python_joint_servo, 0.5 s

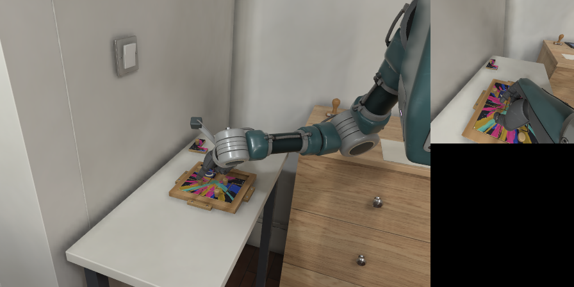R joints 15 31 -42 102 -16 -97 140, 520 -228 60, 55 -2 -83, 0 -100 2, 13, tips 15 27 124, 15 66 125, 7 44 65, -10 41 58, -22 41 53. Torso joints 819. Base. Camera 167 529 550, 35 -83 -43, -92 -40 3
arm.servo_j([0.270, 0.536, -0.739, 1.787, -0.287, -1.691, 2.435])
arm.gripper.move(0.013)
arm.move_thumb(0.015, 0.027, 0.124)
arm.move_index(0.015, 0.066, 0.125)
arm.move_middle(0.007, 0.044, 0.065)
arm.move_ring(-0.010, 0.041, 0.058)
arm.move_little(-0.022, 0.041, 0.053)
torso.move(0.819)
base.move(0.000, 0.000, 0.000)

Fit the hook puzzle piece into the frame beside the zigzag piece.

arm.servo_j([0.173, 0.823, -0.621, 1.808, -0.226, -1.217, 2.503])
arm.gripper.move(0.014)
arm.move_thumb(0.015, 0.025, 0.124)
arm.move_index(0.015, 0.068, 0.125)
arm.move_middle(0.006, 0.042, 0.071)
arm.move_ring(-0.010, 0.040, 0.063)
arm.move_little(-0.021, 0.039, 0.060)
